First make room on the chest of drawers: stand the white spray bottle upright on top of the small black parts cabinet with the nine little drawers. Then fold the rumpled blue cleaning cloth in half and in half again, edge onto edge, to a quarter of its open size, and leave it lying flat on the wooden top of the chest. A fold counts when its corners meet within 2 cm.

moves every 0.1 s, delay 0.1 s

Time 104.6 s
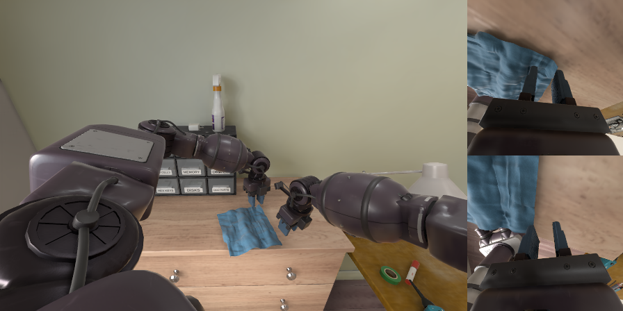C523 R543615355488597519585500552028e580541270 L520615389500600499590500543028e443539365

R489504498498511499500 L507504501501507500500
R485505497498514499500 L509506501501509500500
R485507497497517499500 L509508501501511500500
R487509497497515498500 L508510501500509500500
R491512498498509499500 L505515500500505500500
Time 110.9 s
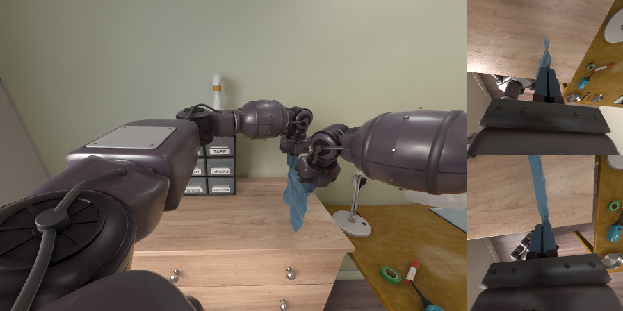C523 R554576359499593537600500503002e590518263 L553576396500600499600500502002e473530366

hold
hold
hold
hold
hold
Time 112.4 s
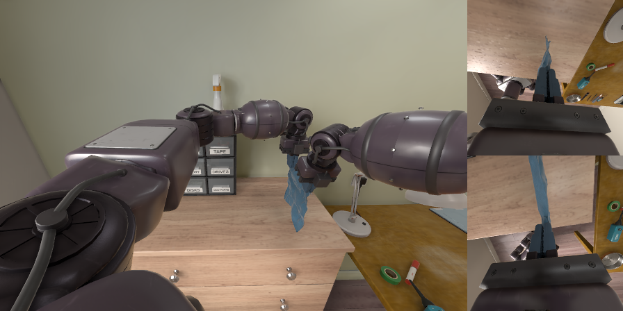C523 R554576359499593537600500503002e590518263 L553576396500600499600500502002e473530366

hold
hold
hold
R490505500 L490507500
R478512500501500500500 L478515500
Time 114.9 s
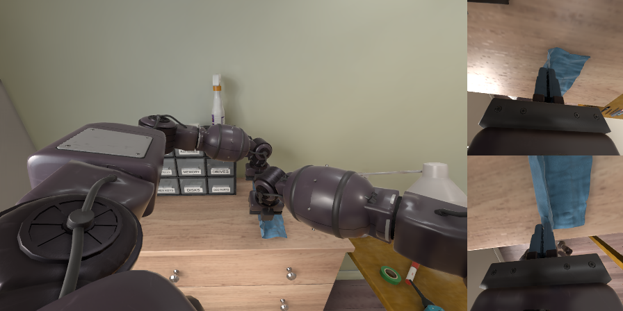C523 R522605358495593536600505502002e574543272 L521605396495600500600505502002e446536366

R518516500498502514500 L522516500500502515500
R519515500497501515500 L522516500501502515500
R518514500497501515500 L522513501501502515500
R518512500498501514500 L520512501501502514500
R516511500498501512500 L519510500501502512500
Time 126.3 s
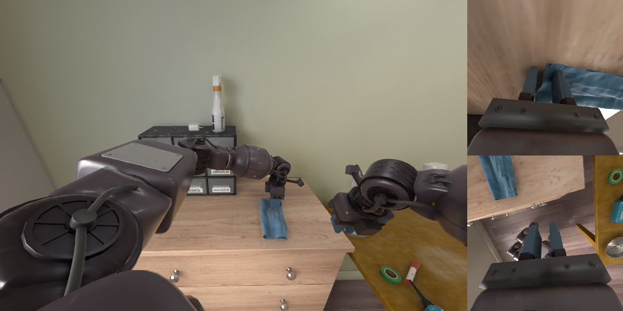C523 R566585330499593537600503494018e616529242 L543625400500600500491500400028e468552366

hold
hold
hold
hold
hold
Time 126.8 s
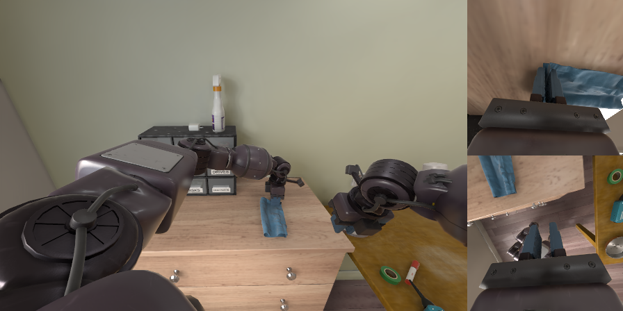C523 R566585330499593537600503494018e616529242 L543625400500600500490500401002e468552366

hold
L499498499
L499493496
L499484493
L499477489501500500500
L498473484502500500500
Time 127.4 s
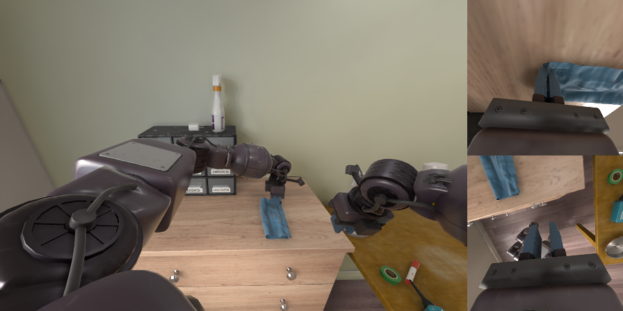C523 R566585330499593537600503494018e616529242 L542622398500600500490500401002e467551366

L497473481503500500500
L497474478505500500500
L497475476506500499500
L497478475506500499500
L497480477506500499500
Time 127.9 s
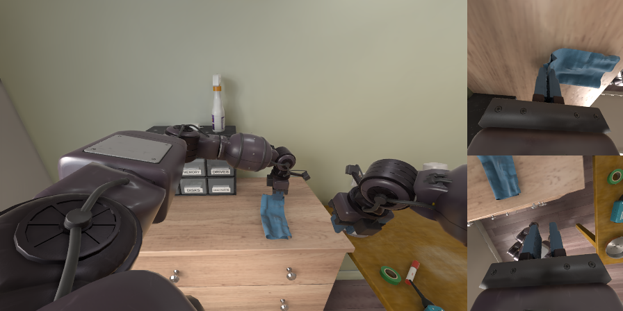C523 R566585330499593537600503494018e616529242 L541609388501600507490507401002e460542367

L498485483504500500500
L499490490503499500500
L499496495
hold
L500500500
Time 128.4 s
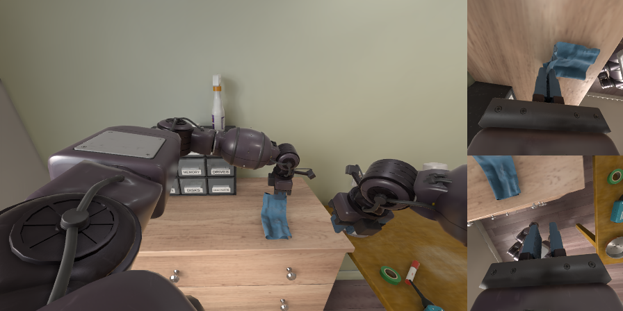C523 R566585330499593537600503494018e616529242 L541602381501599514491514401002e457538367

hold
R501500499500500500540
R503497496500500500540 L500502497502500500500
R506493490500500500540 L500505494503500500500
R512487481500500500536 L500509488506499499500
R517482472 L499513483509498499500
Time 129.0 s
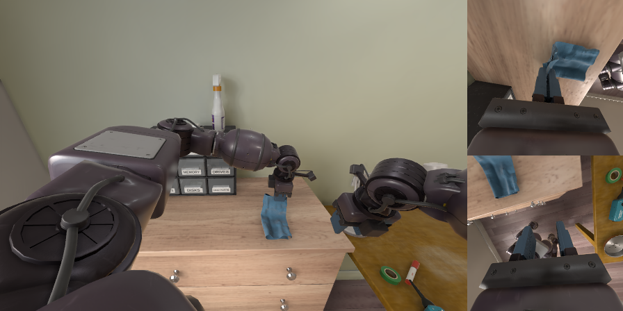C523 R568583327499593537600503494046e617528240 L541603379501599517491517402002e457538367

R521477466 L499515479511497499500
R522476464 L499515478511497500500
R522477466 L499515478511498499500
R520480469 L498515479511498499500
R514484477 L498514481510498499500
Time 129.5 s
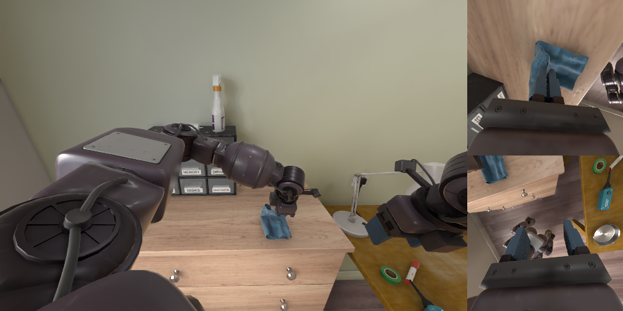C523 R579572310499593538600503494060e626521222 L540611369501594535495535407002e458542367

R509490485 L498513482509498499500
R504495493 L499510487507498499500
L499507491504499499500
R500500500
L500501499501500500500
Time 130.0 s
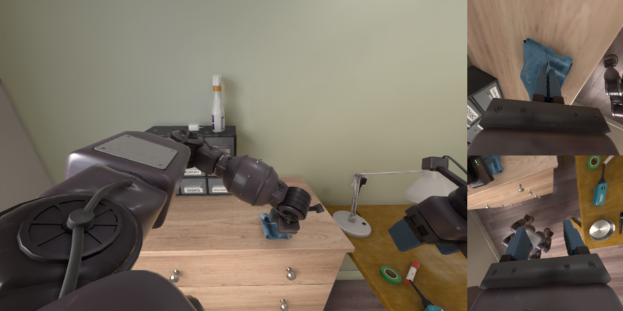C523 R582568305499593537600503494060e629519214 L539616361501588547498547412002e462547367

hold
hold
L500501498
L500502496
L500506493501500500500e505501500
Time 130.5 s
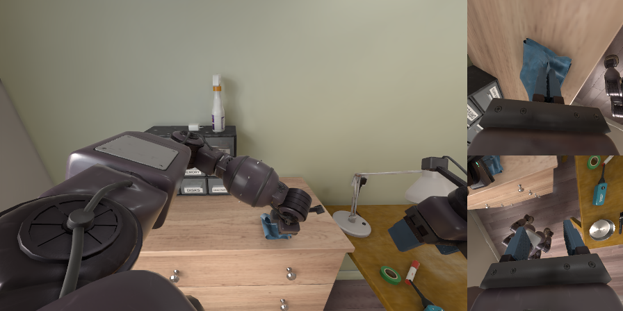C523 R582568305499593537600503494060e629519214 L540616361501588547498547412002e463547367

L500508490
L500509488502500500500
L500508489
L499507492
L500505495501500500516
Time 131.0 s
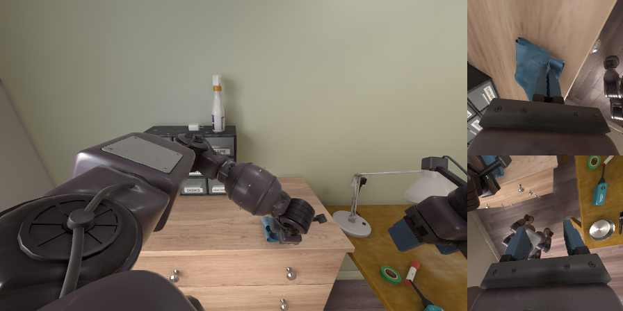C523 R582568305499593537600503494060e629519214 L540620356501587549499549413002e466550366

hold
L500501499
hold
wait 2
L500499499
L500497498
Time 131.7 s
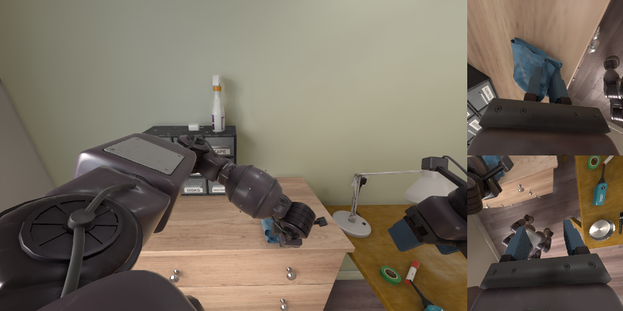C523 R582568305499593537600503494060e629519214 L540621355501587550499550413018e466551366

L500493496
L498486495
L497481495499499500540
L495482500494499500500
L493487505489500501500
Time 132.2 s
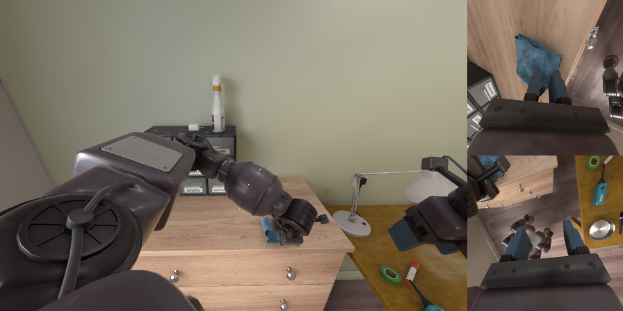C523 R582568305499593537600503494060e629519214 L539616353501587549499549413018e466548367

L490491511485500501500
L489493513482500501500
L488494515481500501500
L488493517481500501500
L489493518482500500500
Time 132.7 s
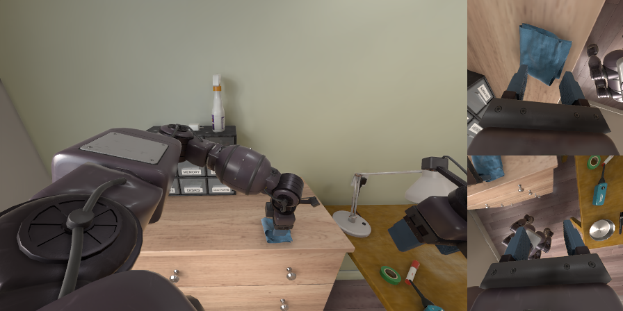C523 R582568305499593537600503494060e629519214 L534611358500597525499525403058e454542367

L489494516484500500500
L492496512488500500500
L495497507492500500500
L498498503
hold
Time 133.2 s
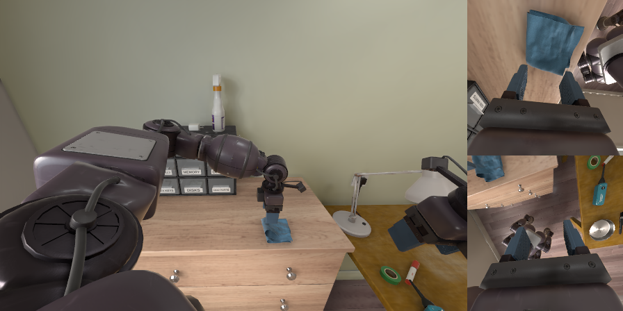C523 R582568305499593537600503494060e629519214 L530608365500600501499501400058e447539366

hold
hold
L499503500500500501492
L498507499
L496514498
L494519497500501500500
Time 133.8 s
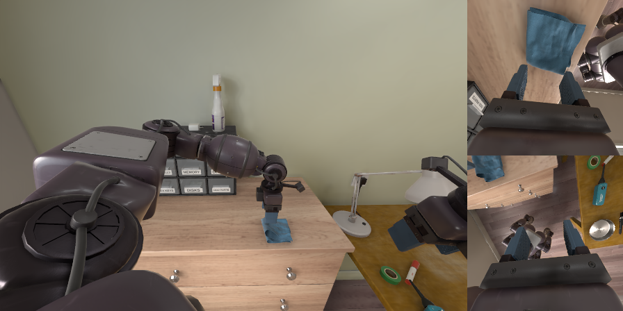C523 R582568305499593537600503494060e629519214 L529609365499600500499500400056e446539366

L493522496
L494521497
L495521497
L495519499e500504500
Re499496500 L496517499e501504500
